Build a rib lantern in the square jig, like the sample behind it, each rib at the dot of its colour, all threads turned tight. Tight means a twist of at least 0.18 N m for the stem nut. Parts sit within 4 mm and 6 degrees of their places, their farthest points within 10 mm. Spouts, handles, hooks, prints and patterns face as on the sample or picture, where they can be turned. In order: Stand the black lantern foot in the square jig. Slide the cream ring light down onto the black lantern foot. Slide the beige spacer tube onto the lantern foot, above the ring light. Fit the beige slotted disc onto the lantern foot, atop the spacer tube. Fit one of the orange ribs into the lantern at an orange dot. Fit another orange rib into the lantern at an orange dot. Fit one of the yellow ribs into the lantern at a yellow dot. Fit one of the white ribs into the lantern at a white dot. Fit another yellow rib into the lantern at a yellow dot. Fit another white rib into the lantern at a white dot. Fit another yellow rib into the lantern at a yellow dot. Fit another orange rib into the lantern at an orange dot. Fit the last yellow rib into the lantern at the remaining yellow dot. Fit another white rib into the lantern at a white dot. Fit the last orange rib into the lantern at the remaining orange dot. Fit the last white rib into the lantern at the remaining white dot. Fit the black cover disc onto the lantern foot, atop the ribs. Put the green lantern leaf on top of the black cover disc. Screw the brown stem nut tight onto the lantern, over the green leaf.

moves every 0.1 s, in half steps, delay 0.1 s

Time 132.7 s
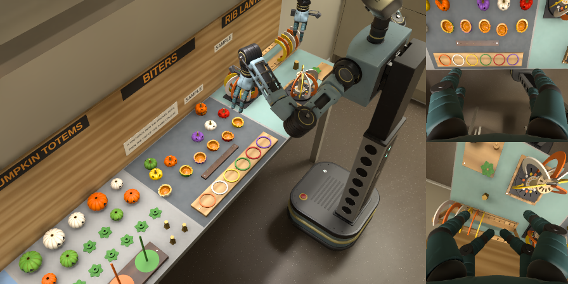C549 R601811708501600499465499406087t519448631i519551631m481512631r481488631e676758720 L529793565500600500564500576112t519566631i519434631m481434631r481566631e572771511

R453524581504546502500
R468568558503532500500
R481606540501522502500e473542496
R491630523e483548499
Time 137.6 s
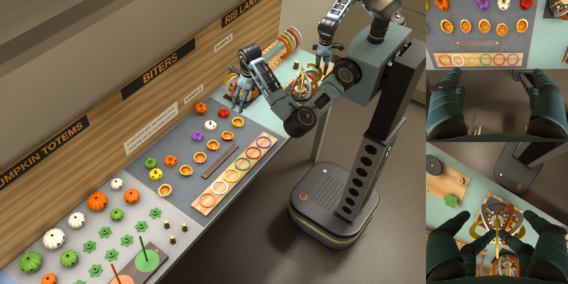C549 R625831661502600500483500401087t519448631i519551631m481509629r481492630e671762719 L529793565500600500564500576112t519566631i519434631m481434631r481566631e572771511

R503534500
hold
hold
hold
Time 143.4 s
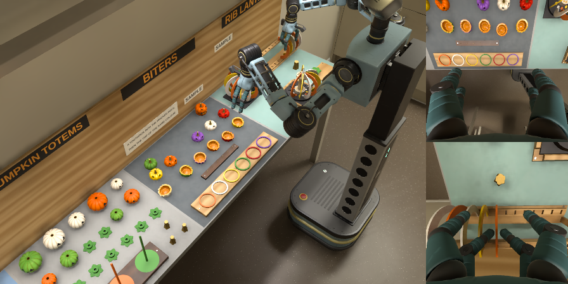C549 R595844731500600500436500423087t519448631i519551631m481513631r481488631e669772719 L529793565500600500564500576112t519566631i519434631m481434631r481566631e572772511

hold
Rm500493498r500507498
hold
Rm500494498r500506498
Rm500494497r500506497
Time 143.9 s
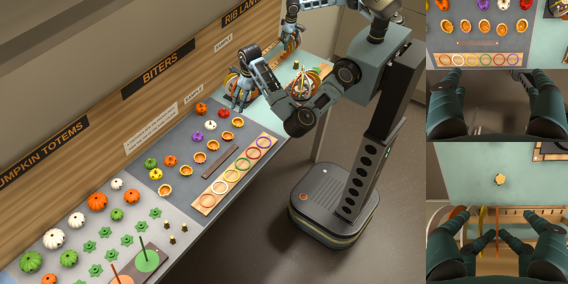C549 R595844731500600500436500423087t519448631i519551631m481509630r481491630e669772719 L529793565500600500564500576112t519566631i519434631m481434631r481566631e572772511

Rm500494497r500506497
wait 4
R503484500
R504466499
R506438495500496500500
R508414488500488500500e513462502
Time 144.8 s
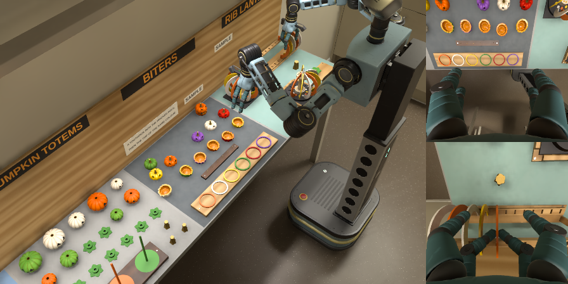C549 R595842731500600500436500423087t519448631i519551631m481508630r481492630e669771719 L529793565500600500564500576112t519566631i519434631m481434631r481566631e572772511

R515390472500474500500e524450503
R523378452500460500500e529448504
R531378435499444498500e534450503
R536386422499434498500e533454501
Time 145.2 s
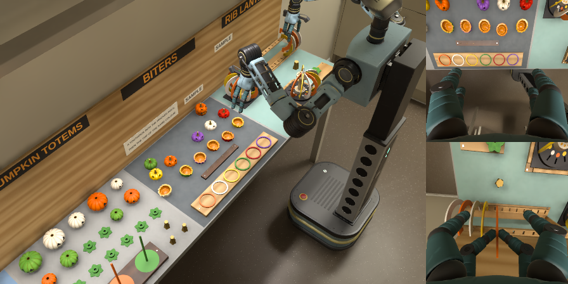C549 R597826728500600501446500416087t519448631i519551631m481508630r481492630e673764720 L529793565500600500564500576112t519566631i519434631m481434631r481566631e572772511

R540398417499426498500e528460500
R542408410499424498500e524464498
R543416409500420497500
R545420405499418496500
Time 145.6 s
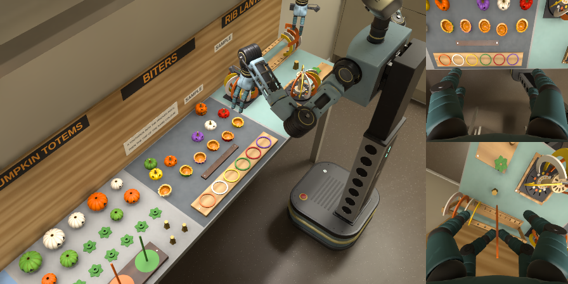C549 R602808714499600501483501402087t519448631i519551631m481508630r481492630e679757720 L529793565500600500564500576112t519566631i519434631m481434631r481566631e572772511

R547426403499416496500
R545434402497414497500
R544450403499416498500e503480495
R544470406499418498500e498484494
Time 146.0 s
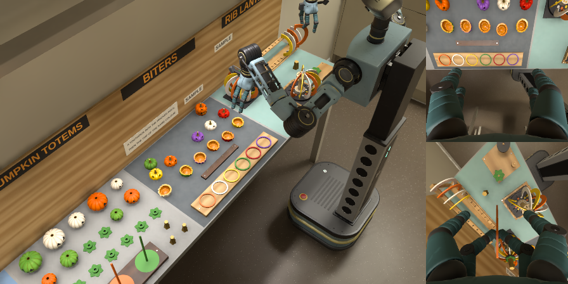C549 R610796698500600501530501404087t519448631i519551631m481508630r481492630e682752720 L529793565500600500564500576112t519566631i519434631m481434631r481566631e572772511

R538508418499428498500e499496498
R534548432497440497500
R524596451499456498500
R517632467499470498500
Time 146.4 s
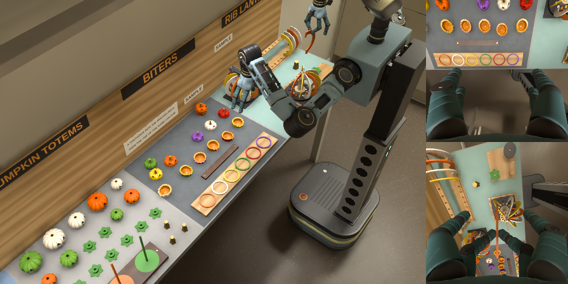C549 R616795684500600502567501426087t519448631i519551631m481508630r481492630e682751719 L529793565500600500564500576112t519566631i519434631m481434631r481566631e572772511

R512656480499482498500e493560514
R510660487497490500500e493562511
R508646494e492556506
R506624495
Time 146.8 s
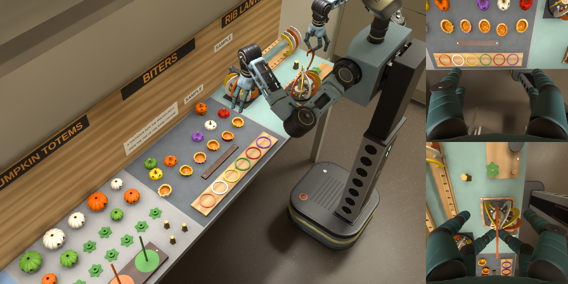C549 R618818680502600502577500436087t519448631i519551631m481508630r481492630e680760721 L529793565500600500564500576112t519566631i519434631m481434631r481566631e572771511

R504594499
R503566500501500502500
R503536500
R503516500
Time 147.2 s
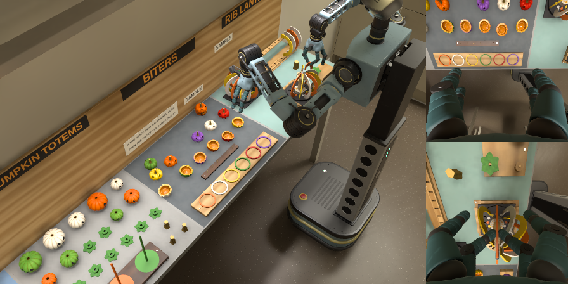C549 R618836679501600501577500436087t519448631i519551631m481508630r481492630e679768722 L529793565500600500564500576112t519566631i519434631m481434631r481566631e572772511

hold
hold
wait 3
R503502500
R504506502
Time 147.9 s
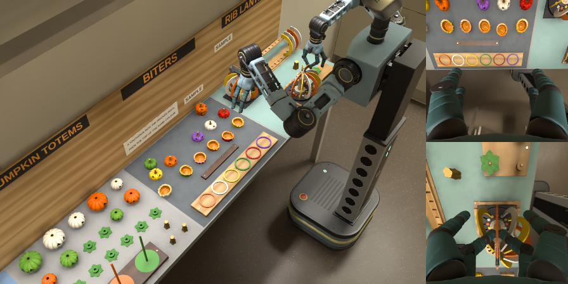C549 R618839679501600502577500436087t519448631i519551631m481508630r481492630e679769722 L529793565500600500564500576112t519566631i519434631m481434631r481566631e572772511

R504510502
R504512502
R503512500
R502512499
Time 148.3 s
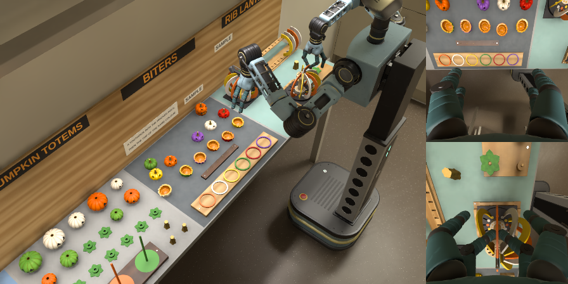C549 R618840680501600502577500436087t519448631i519551631m481508630r481492630e679769722 L529793565500600500564500576112t519566631i519434631m481434631r481566631e572772511

R502512499
R503512500
R503510500
hold
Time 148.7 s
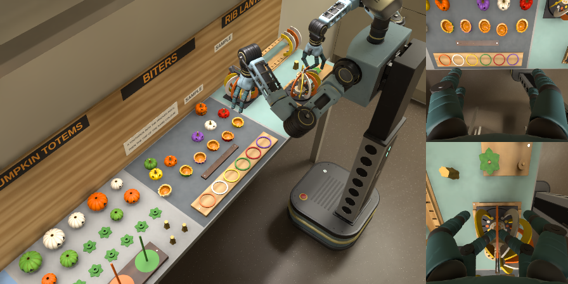C549 R618842679501600502577500436087t519448631i519551631m481508630r481492630e678771722 L529793565500600500564500576112t519566631i519434631m481434631r481566631e572772511

hold
hold
Rm500503500r500497500
hold
hold
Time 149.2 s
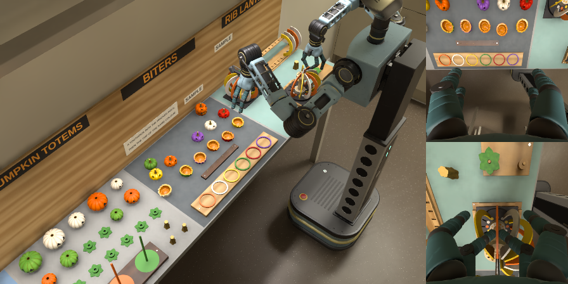C549 R618843679501600502577500436087t519448631i519551631m481510629r481491630e678771722 L529793565500600500564500576112t519566631i519434631m481434631r481566631e572772511

Rm500503500r500497500
Rm500502501r500498501
hold
Rm500500501
Rr500500501
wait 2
R503476500
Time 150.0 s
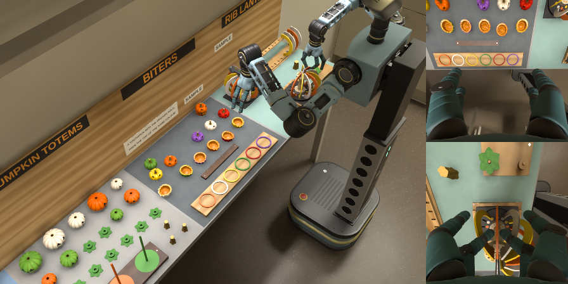C549 R618843679501600502577500436087t519448631i519551631m481512631r481488631e678771722 L529793565500600500564500576112t519566631i519434631m481434631r481566631e572772511

R503452503
R499418514498510501500
R495398528498522501500e521456500
R488394552498540501500
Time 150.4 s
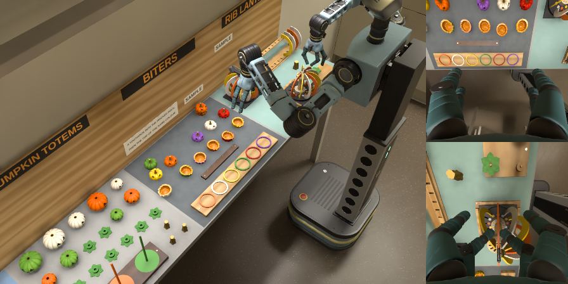C549 R618834680501600501575500434087t519448631i519551631m481512631r481488631e680768722 L529793565500600500564500576112t519566631i519434631m481434631r481566631e572772511

R481402574500556500500
R475420592500570500500
R470438601500578500500
R471456605500582500500
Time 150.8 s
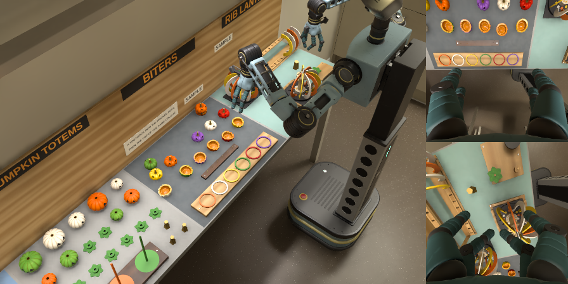C549 R614819693501600501550500414087t519448631i519551631m481512631r481488631e684762722 L529793565500600500564500576112t519566631i519434631m481434631r481566631e572772511

R471466608501584502500e497484497
R469474609501586502500
R469478609501586502500
R468484611501586502500
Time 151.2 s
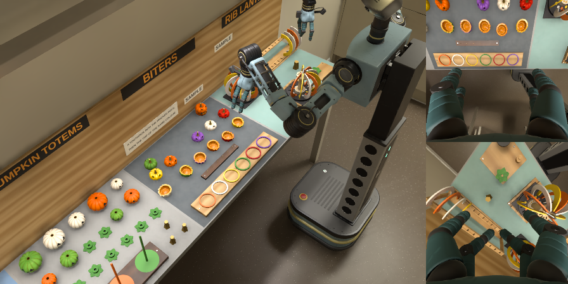C549 R608813711501600500504500400087t519448631i519551631m481512631r481488631e684760722 L529793565500600500564500576112t519566631i519434631m481434631r481566631e572772511

R469490609501586502500
R471502603501580502500
R474518593503572500500
R480556572503556500500e468518496
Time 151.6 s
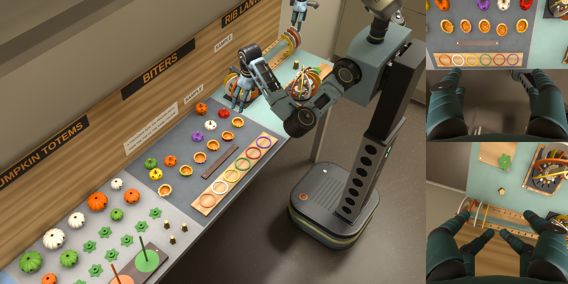C549 R603811728500600499457499410087t519448631i519551631m481512631r481488631e680760721 L529793565500600500564500576112t519566631i519434631m481434631r481566631e572772511

R487592553503540500500e475530498
R495622531504524502500e483542501
R499630517e486552502
R501616504501504502500e487546500
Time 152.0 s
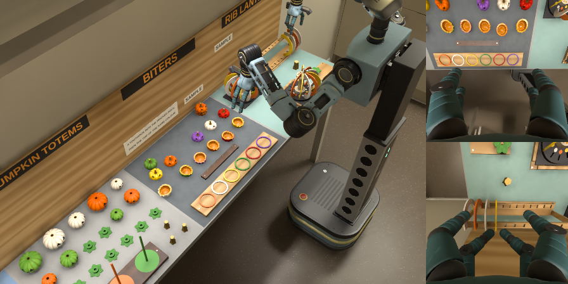C549 R600826737500600499437500422087t519448631i519551631m481512631r481488631e675764721 L529793565500600500564500576112t519566631i519434631m481434631r481566631e572772511

R503592500501502502500
R503568497
R503552497
R502532499
